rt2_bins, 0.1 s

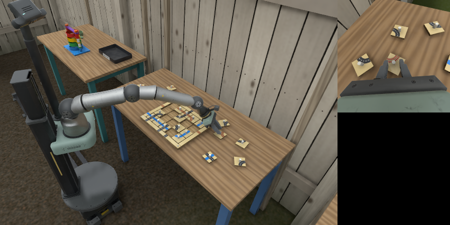R 857 -277 824, 54 -38 -75, -58 -82 0, 31. Base. Camera 285 -1169 1809, 22 74 -64, 96 -28 0

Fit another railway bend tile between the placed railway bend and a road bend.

0 129 127 125 128 128 128 183 128 128 128
